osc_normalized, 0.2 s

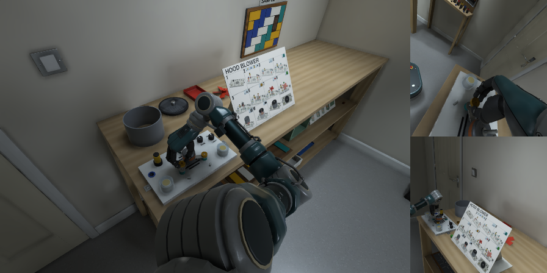R 194 -517 956, 4 4 -100, 81 58 6, 16, tips 15 32 124, 24 64 125, 6 62 125, -10 43 56, -22 42 51. Base. Head -83 43. Camera 60 -88 1488, 9 -73 -68, -99 -12 0

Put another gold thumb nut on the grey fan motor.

[0.009, 0.001, -0.003, 0.000, 0.000, 0.000, 0.97, 0.000, 0.000, 0.000, 0.000, 0.000, 0.000, 0.000, 0.000, 0.000, 0.000, 0.000, 0.000, 0.000, 0.000, 0.000, 0.000, 0.000, 0.000, 0.000, 0.000]
